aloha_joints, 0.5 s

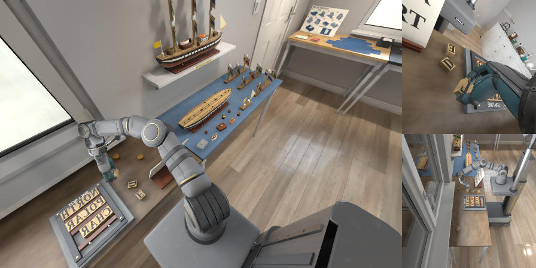R joints 18 71 59 60 -25 94 -120, 484 132 67, 0 0 -100, -86 51 0, 34, tips 13 15 104, 18 61 105, 3 62 106. Torso joints 488. Base. Head -48 50. Camera -8 101 696, 43 -48 -76, -75 -67 0
[0.313, 1.243, 1.033, 1.044, -0.433, 1.632, -2.099, 0.42, 0.013, 0.015, 0.104, 0.018, 0.061, 0.105, 0.003, 0.062, 0.106, 0.488, 0.000, 0.000, 0.000, -0.843, 0.865]

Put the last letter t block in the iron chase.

[0.011, 1.241, 1.087, 1.070, -0.456, 1.643, -2.063, 0.24, 0.013, 0.023, 0.103, 0.018, 0.056, 0.105, 0.003, 0.058, 0.105, 0.488, 0.000, 0.000, 0.000, -0.842, 0.864]
